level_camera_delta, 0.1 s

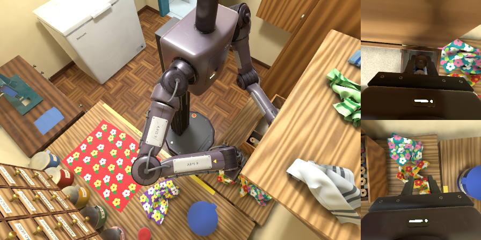R 256 864 89, 39 87 -31, -62 0 -79, 37. L 524 923 186, 30 93 -23, -62 0 -79, 27. Base. Camera 1879, -3 91 41, 100 4 0

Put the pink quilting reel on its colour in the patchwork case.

R500500500 L500505499500500500496
